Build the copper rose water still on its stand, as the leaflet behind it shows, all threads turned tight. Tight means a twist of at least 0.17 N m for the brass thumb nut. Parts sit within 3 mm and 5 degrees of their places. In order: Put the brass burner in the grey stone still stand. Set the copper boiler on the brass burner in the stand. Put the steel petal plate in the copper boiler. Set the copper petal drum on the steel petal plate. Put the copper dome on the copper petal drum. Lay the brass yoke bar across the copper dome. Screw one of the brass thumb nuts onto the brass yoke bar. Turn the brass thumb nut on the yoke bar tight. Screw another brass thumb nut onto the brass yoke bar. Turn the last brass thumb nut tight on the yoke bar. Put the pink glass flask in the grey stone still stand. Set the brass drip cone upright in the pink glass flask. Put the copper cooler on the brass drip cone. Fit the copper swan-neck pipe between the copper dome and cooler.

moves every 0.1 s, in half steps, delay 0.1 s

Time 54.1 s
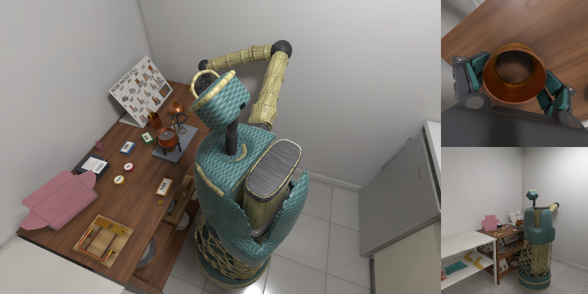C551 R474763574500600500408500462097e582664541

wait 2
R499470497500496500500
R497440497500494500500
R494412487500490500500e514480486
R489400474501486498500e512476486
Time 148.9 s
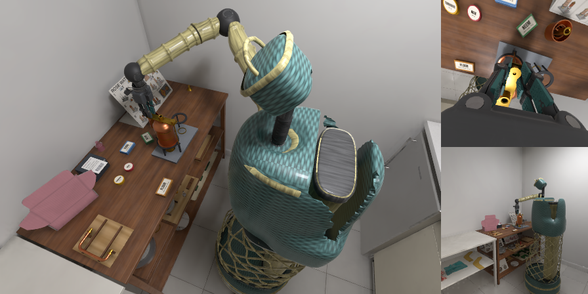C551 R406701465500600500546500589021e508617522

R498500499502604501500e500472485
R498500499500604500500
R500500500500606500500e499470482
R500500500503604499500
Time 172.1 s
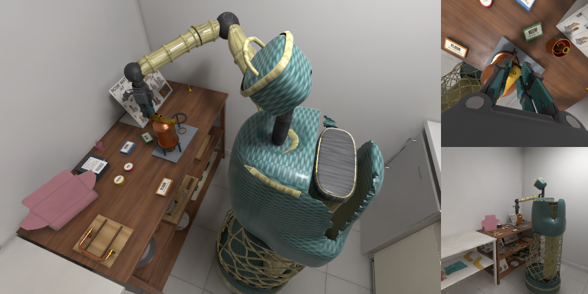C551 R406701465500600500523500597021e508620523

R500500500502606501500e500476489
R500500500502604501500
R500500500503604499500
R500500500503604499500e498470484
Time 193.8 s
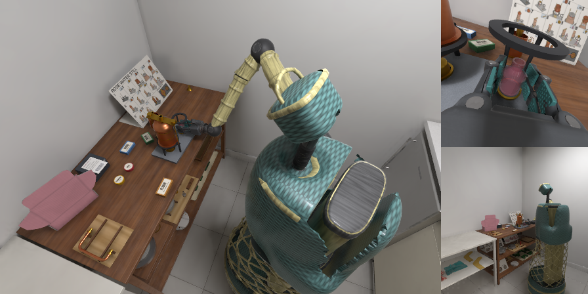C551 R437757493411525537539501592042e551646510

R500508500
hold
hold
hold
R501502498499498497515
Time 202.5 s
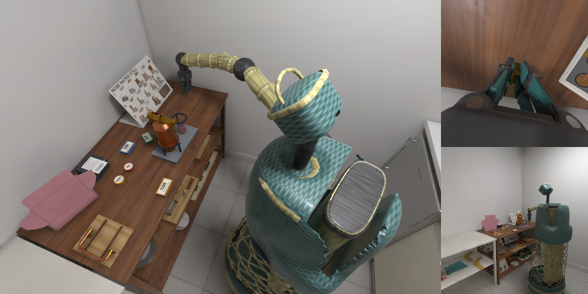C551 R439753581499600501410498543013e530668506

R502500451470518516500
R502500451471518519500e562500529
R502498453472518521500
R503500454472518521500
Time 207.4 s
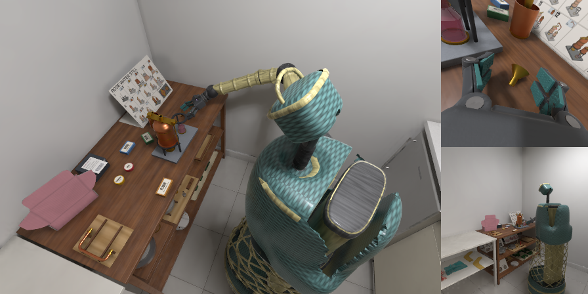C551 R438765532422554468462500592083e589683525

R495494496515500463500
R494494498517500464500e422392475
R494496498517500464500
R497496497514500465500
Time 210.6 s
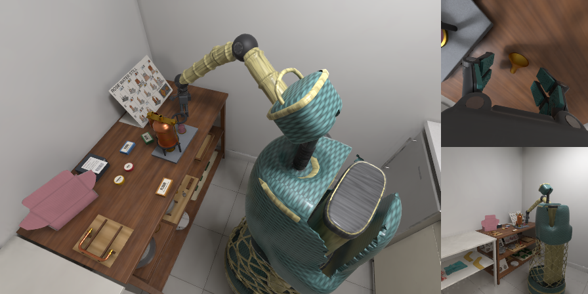C551 R437761533493600499487500599078e527631490

R499518502500512500500e492508499
R500514500e496506500
R501508498e497504501
R501506498e498504499
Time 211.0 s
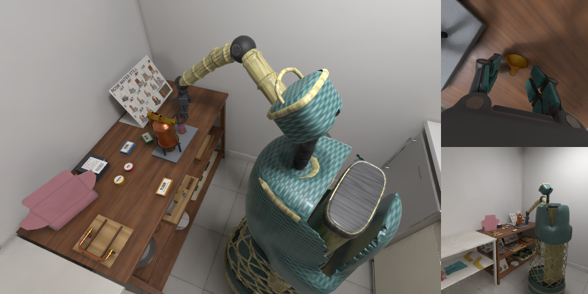C551 R437764533493600499495500600061e525633490

Re500502500
hold
hold
R501500498500500500460
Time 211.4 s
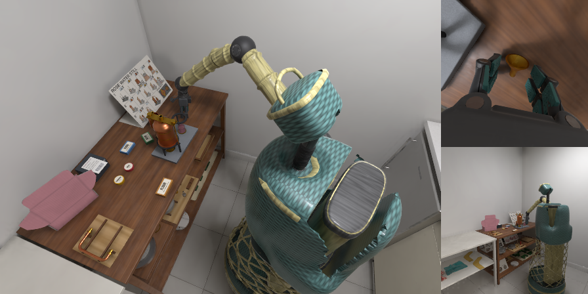C551 R437765533493600499495500600061e525633490

R500500500500500500460
R500500500500500500460
R500498500500500500460
R501498498500500500490
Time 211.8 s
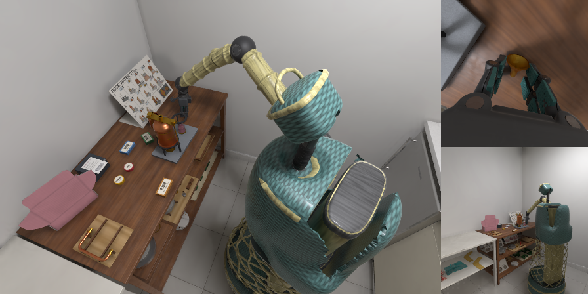C551 R437765533493600499495500600041e525633490

R500500500500500500490
R500500500500500500490
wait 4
R498472499500502504500
R498442499500504511500
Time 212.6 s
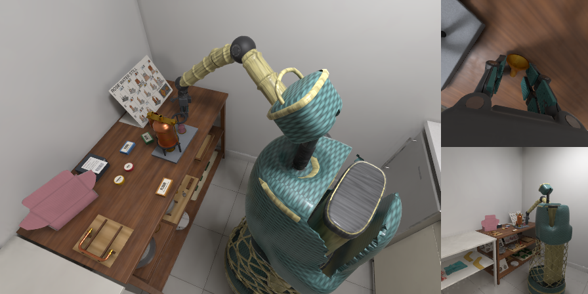C551 R437765533493600499495500600041e525633490

R499412497500504515500e553444502
R501398496499506519500e568438503
R501392496499506523500e575434500
R504398491500508528500e580436500
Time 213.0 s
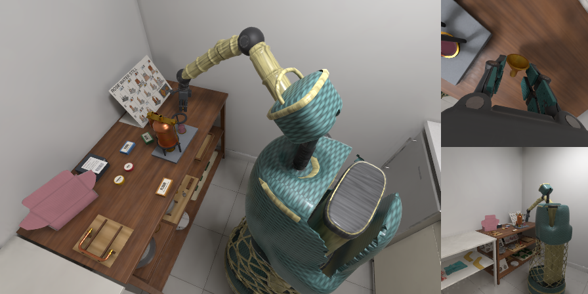C551 R437746533480598500499499600041e539618489

R510416474501508530500e585438497
R517438462502510533500e579440491
R525464454501510535500e571446485
R527480448502510538500e565456489
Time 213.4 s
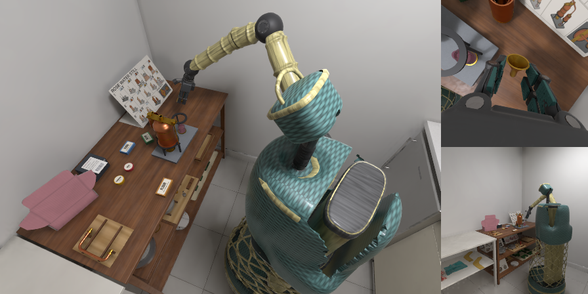C551 R439729527458591504506499600041e555605487

R530494445503510536500e564470497
R531498444503510536500
R534502442503510536500
R534502442503510536500
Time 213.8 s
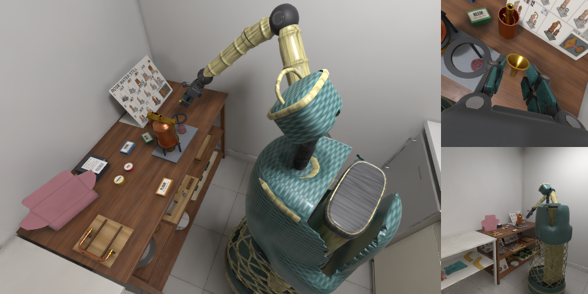C551 R445728516438578509513498599041e565601487

R532500442505510536500
R530500441506510535500
R532502442507510535500
R531502444509508536500e526542538
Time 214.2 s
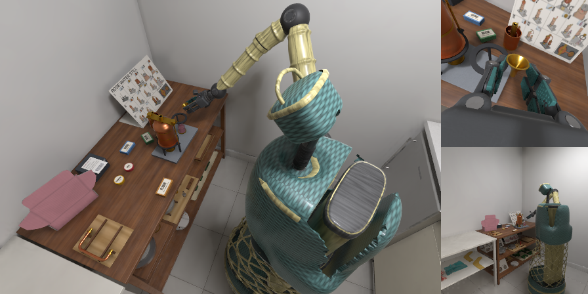C551 R452728504421559518521499598041e576603492

R531502444509508536500e514548540
R529502443509510536500e504558545
R529508443509510536500
R527518448510510534500
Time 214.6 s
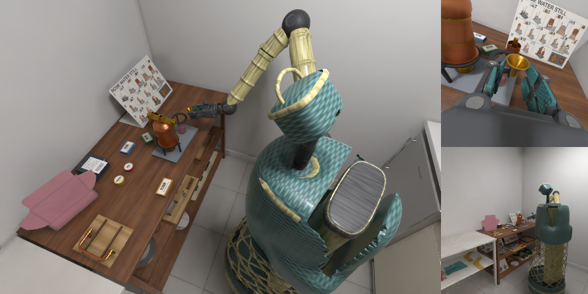C551 R459728492410535527529499596041e580612500

R520538461511508532500
R514558469511508530500e438620553
R502572484509506525500e428620540
R486578497507504520500e430614530
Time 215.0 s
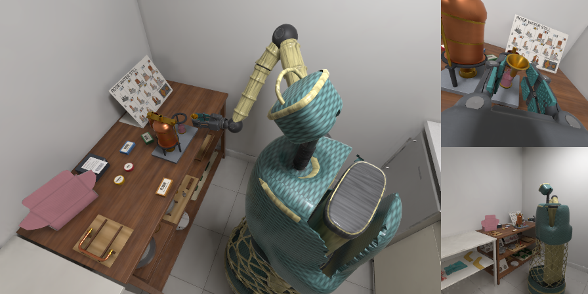C551 R465737482407509536536499593041e568639512

R474566507504502512500e442588516
R467542513501502507500e459550505
R470518511
R480506507
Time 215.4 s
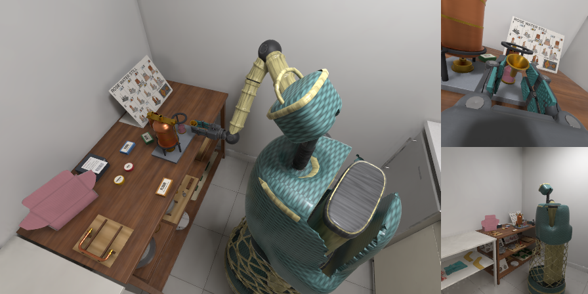C551 R460748484408500538538500592041e560651515

R488502504
R493502501
R496500500
hold
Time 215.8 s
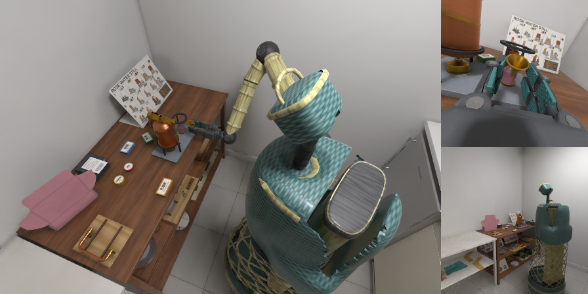C551 R457749485408500538538500592041e558652514

hold
hold
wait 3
R488500504
R473498509502500501500
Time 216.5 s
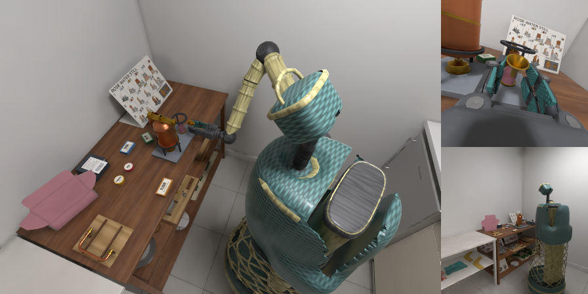C551 R457749485408500538538500592041e558652514

R468496511
R468496511
R469492513e484490491
R471490512
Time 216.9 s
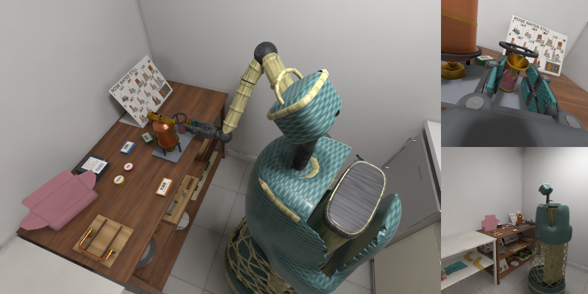C551 R450749487408499538538500592041e555652513

R473490509
R478492506
R483496506
R486500507
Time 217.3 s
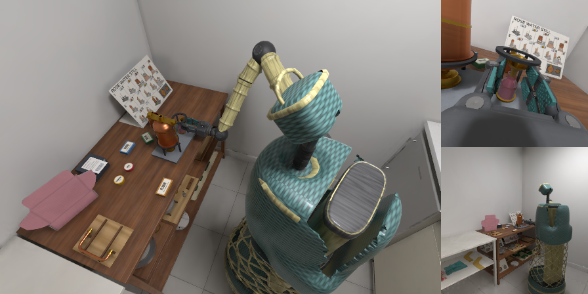C551 R445747490408499538538500592041e553650512

R490500504
R493500501
R496500500499500497500
R497502501498500495500
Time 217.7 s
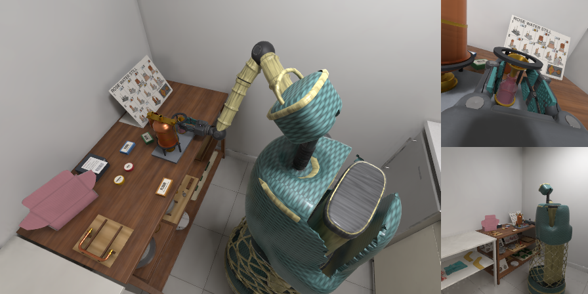C551 R442747491408499538538500592041e552650512

R498502499498500495500
R498502499499500493500
R498502499497500492500
R500500500495500491500
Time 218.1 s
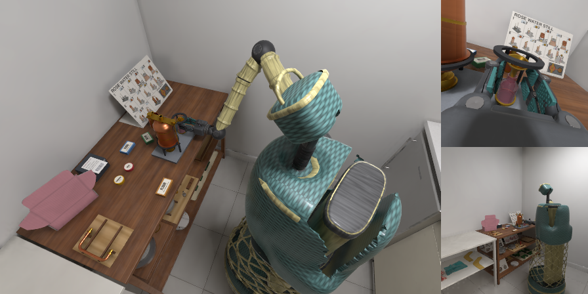C551 R442748491408504538538499592041e552649511

R500500500496500490500
R498502499496500488500
R498504499495500485500e496470488
R497502501495500485500
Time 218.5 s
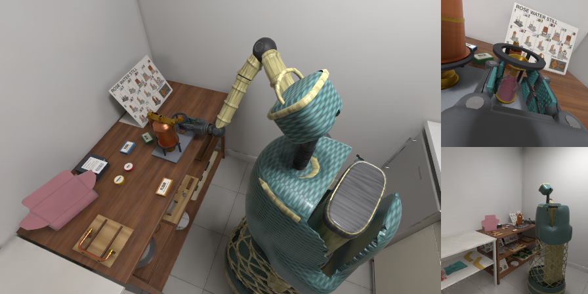C551 R441748491408512538538500592041e553645510

R498504499495500485500
R498506499495500485500
R498506499495500485500
R498506499494500487500
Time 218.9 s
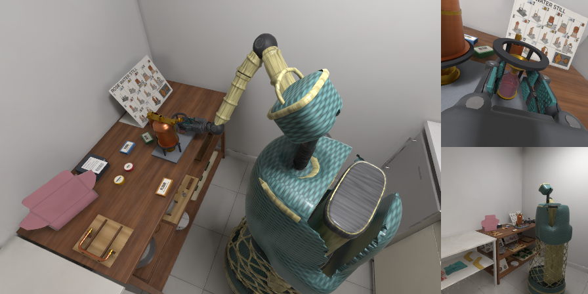C551 R441749491410523537538499592041e552639508

R498506499495500491500
R499506502498500495500
R500504500
hold
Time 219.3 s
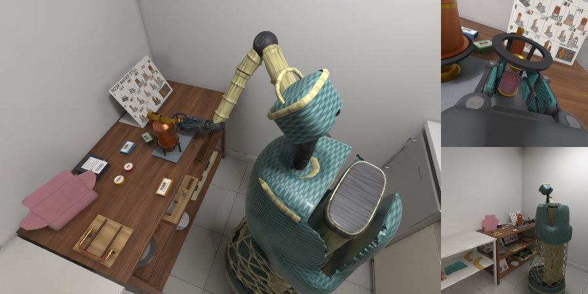C551 R441751491412530537538499592041e552636506

hold
hold
R500502500500500500517
hold
hold
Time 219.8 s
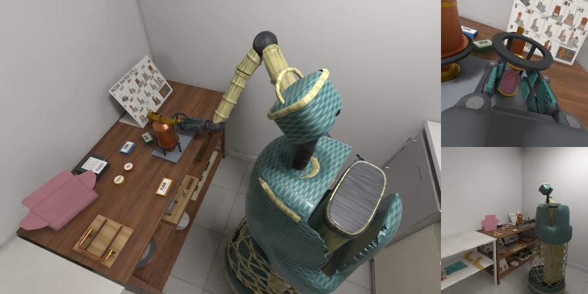C551 R441751491412530537538499592051e552636506

hold
R511498494
R532500485e512496503
R546502482e519498506
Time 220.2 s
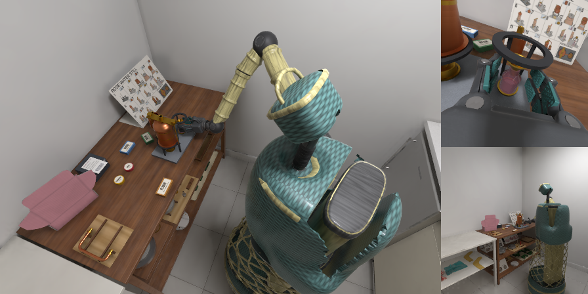C551 R443751490412530537538499592058e553636506

R549502481e521498506
R538502485
R524502488
R514502493
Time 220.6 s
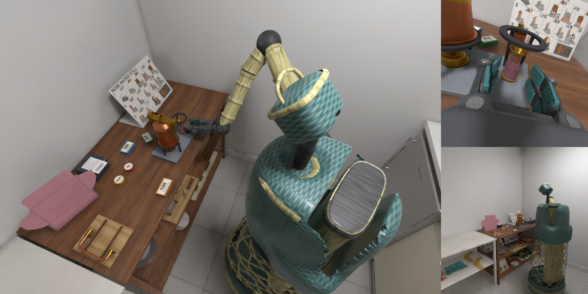C551 R451751487412530537538499592058e556635508

R508500497
R505500498
hold
hold
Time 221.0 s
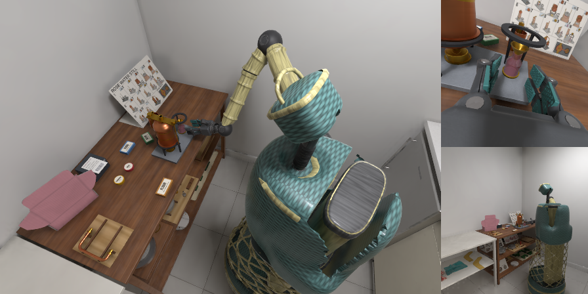C551 R453752486412530537538499592058e558636508

hold
R523492490
R544480481499502497500e526478495
R542446482498508495500e532440478
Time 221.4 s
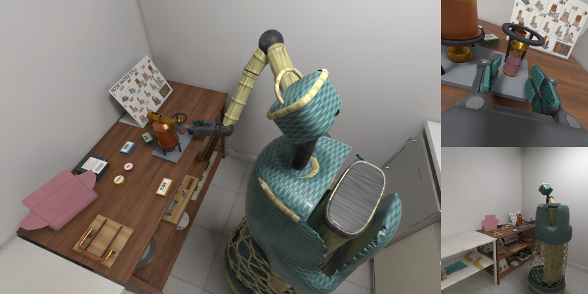C551 R458750484412531537539499592058e561633508

R522414489496514490500e532404457
R503400497493520486500e525382437
R488406504490524483500e509380419
R473428513488528482500e484394412
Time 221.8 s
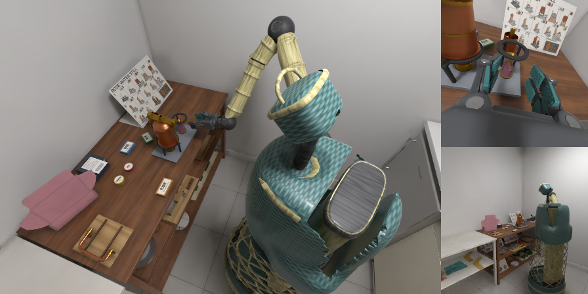C551 R460731484421541546550500586058e566611496

R461452517486530481500e460412411
R452472517484530481500e444432415
R449486520484530481500e434446418
R449494520483530483500e428458417
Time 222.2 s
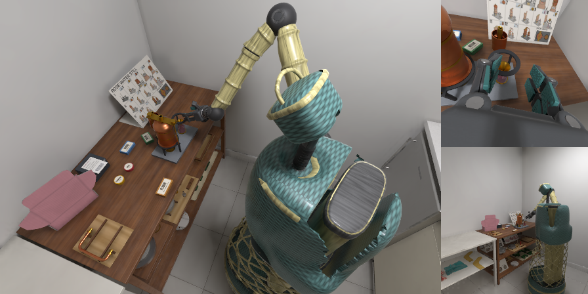C551 R451724488439556556568501573058e556597479

R448498522483530483500
R447498520483530483500
R447498520483530483500
R449500520482530486500
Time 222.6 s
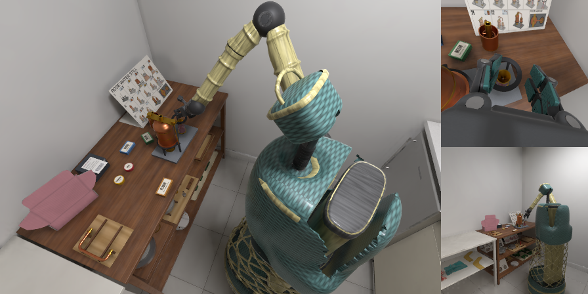C551 R440724493460570559583500556058e540591462

R448502522480530490500
R448502522478530491500
R449502520477528493500
R447500520477528493500
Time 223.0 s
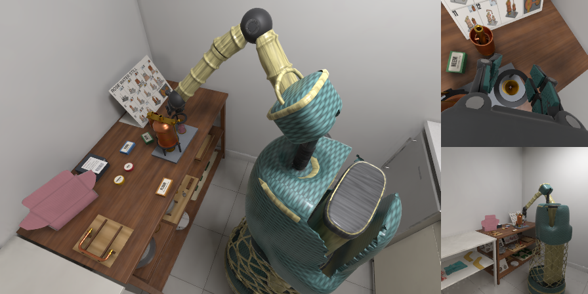C551 R430725497476580555592501539058e532595461

R449502520477528493500
R449502520477530493500
R447502520479530494500
R447500520478528496500
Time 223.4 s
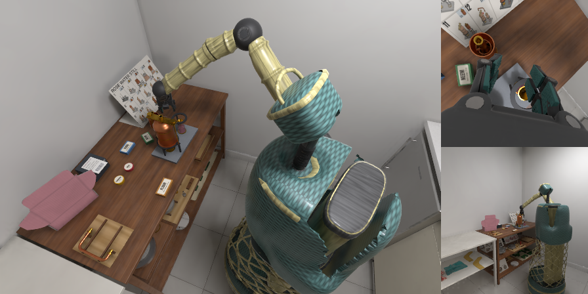C551 R419725501491590543598501518058e526607470

R447502520477528499500
R446502522478528502500
R447502520477528504500
R445500519477528504500
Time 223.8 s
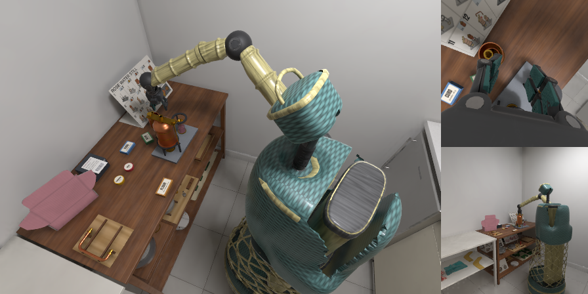C551 R407725506500596528600501496058e518621476

R447500520479528504500
R447502520479528504500
R449506520477528504500
R457518515481524503500
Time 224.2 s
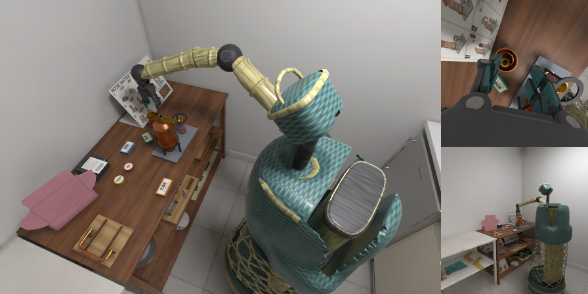C551 R394725511502600508596500472058e507640478

R472528510486520503500
R485526505492512503500
R495516502497506503500
R500510500
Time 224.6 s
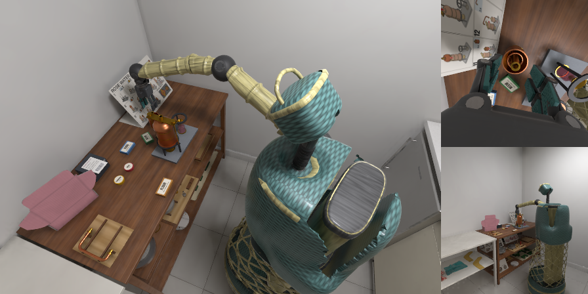C551 R390731512501600500593500463058e503649478

R501506498
R501504498500500500500
R500500500
hold
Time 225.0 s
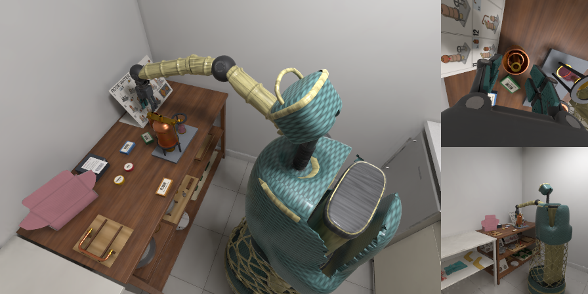C551 R390732512500600500593500462058e503649479

hold
hold
R504522495500500500490
R506544491
R504552495
